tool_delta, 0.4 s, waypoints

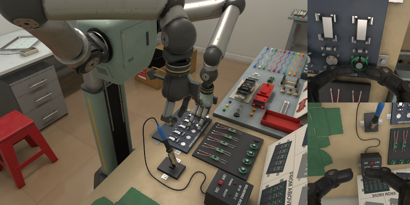R 50 400 485, 1 100 0, 57 0 82, 16, tips 0 -18 129, 23 99 133, 0 16 131, -23 99 133. L 212 694 848, -2 100 -4, 59 5 81, 15, tips 0 17 129, 23 -98 133, 0 -16 131, -23 -95 136. Base. Camera 711, -2 57 82, 100 4 0

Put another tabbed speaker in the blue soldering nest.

R500500500t500500500i500505496m500500500r500505496 L470492466500501514501t500500500i500496497m500500500r500494495 B500500500
